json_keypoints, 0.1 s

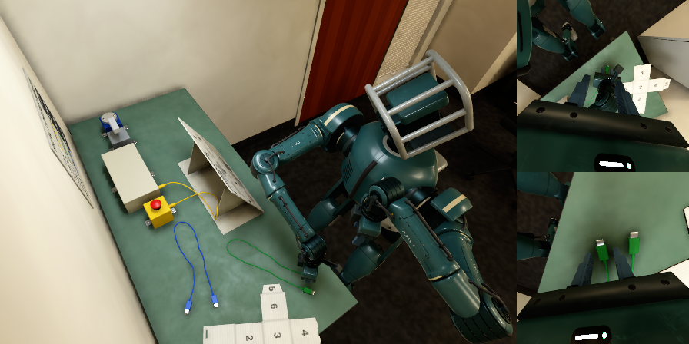R 345 83 22, -8 10 -99, 74 67 1, 37. L 264 118 312, 0 0 -100, 76 65 0, 46. Base. Camera 763 270 1089, -38 -49 -79, -83 55 6
{"right": {"points": [354.2, 71.4, 141.1, 323.8, 64.2, 21.8, 365.9, 102.2, 22.2]}, "left": {"points": [264.2, 118.1, 432.4, 289.2, 138.9, 312.3, 239.3, 96.3, 312.5]}, "base": [0.0, 0.0, 0.000]}

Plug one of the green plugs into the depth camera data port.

{"right": {"points": [353.9, 71.3, 136.5, 323.5, 64.2, 17.2, 365.6, 102.2, 17.7]}, "base": [0.0, -0.2, 0.000]}
